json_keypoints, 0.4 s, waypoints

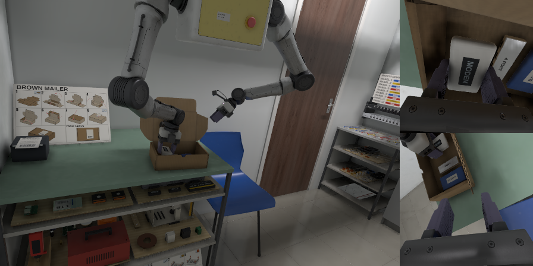R 194 -141 1021, 2 69 -72, 93 -28 -24, 46. L 123 132 884, 1 14 -99, -7 -99 -14, 51. Base. Camera -872 464 1332, 85 -42 -31, -40 -91 13
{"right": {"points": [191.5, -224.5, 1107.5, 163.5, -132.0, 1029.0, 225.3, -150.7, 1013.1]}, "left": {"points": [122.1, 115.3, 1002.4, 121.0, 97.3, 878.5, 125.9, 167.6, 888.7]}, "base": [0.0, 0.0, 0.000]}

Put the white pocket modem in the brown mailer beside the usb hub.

{"right": {"points": [191.4, -224.6, 1107.7, 163.1, -132.0, 1029.2, 225.4, -150.9, 1013.2]}, "left": {"points": [122.4, 115.4, 968.4, 121.7, 101.9, 845.3, 126.0, 162.5, 853.8]}, "base": [0.0, 0.1, 0.000]}
